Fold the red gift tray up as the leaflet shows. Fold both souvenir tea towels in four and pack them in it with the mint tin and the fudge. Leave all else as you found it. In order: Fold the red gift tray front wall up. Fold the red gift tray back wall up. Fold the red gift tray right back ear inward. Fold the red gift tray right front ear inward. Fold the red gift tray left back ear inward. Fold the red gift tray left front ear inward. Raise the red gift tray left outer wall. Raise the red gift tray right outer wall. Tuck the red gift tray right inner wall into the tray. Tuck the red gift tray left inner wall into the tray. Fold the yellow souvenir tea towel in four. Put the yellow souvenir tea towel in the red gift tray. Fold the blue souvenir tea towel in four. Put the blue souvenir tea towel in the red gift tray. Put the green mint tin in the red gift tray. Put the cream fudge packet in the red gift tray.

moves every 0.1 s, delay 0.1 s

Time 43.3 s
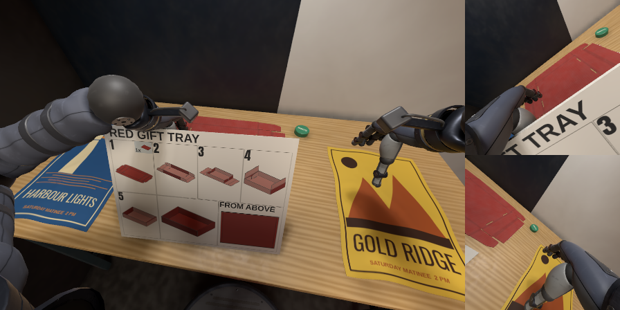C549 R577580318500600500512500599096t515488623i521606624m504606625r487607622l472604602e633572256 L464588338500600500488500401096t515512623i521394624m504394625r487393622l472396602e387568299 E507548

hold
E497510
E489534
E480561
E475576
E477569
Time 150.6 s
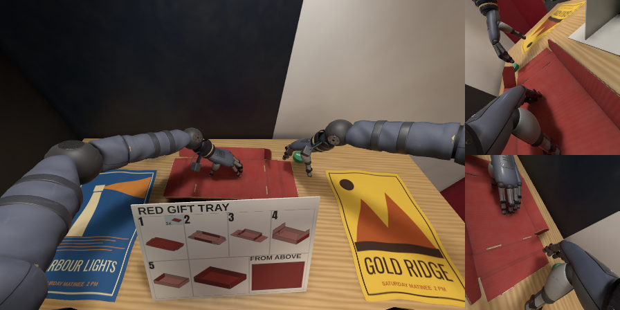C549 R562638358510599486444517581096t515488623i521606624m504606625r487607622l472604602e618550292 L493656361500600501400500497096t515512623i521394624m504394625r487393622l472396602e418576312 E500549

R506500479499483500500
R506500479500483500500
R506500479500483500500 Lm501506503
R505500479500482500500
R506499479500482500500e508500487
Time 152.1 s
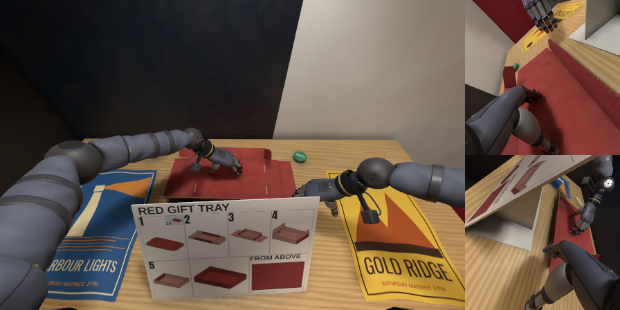C549 R566641314516599495405517528096t515488623i521606624m504606625r487607622l472604602e634554266 L493656361500600501400500496096t515512623i521394624m504394625r487393622l472396602e418576312 E500549

R494518491
R497509496
hold
hold
hold
hold
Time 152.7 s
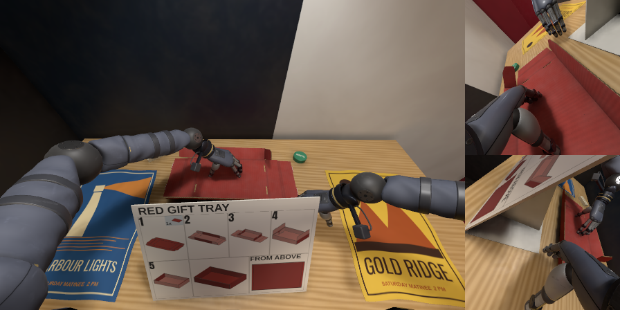C549 R563648310516599495406517529096t515488623i521606624m504606625r487607622l472604602e634556267 L493656361500600501400500497096t515512623i521394624m504394625r487393622l472396602e418576311 E500549

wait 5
Lm500505502
R500502501
R500508505
R499512510
R498509519
R498503527
R499502527499499499500 Lm501506501
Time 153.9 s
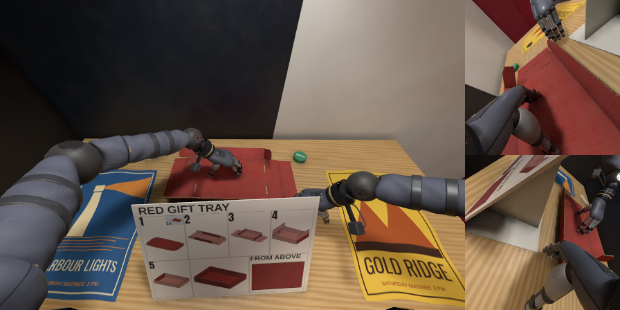C549 R563650314516599496406516529096t515488623i521606624m504606625r488607622l475605601e632557271 L493657361500600501400500497096t515512623i521394624m503393626r487393622l472396602e418576312 E500549

R498502524498498498500l497498501 Lm502506501
R498500521498497498500
R498498520498496499500l498498501
R496497520499496499500l498500500
R492497519499496499500l498501500
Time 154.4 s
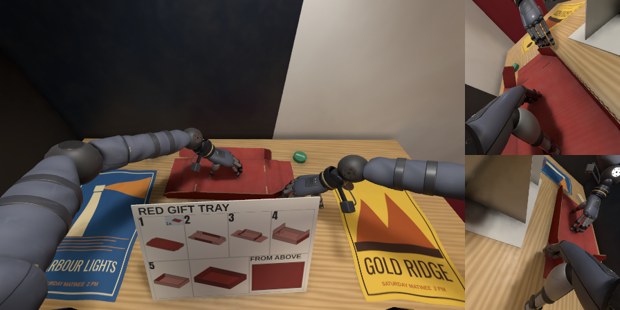C549 R562649326516599497404517524096t515488623i521606624m504606625r487607622l472604602e628558279 L493657361500600501400500497096t515512623i521394624m504394625r487393622l472396602e418576312 E500549

R491497519499496500500l500500501
R491497519500495500500
R489497519500494500500l501499500
R486497517500494500500l501500500
R485498516500494500500
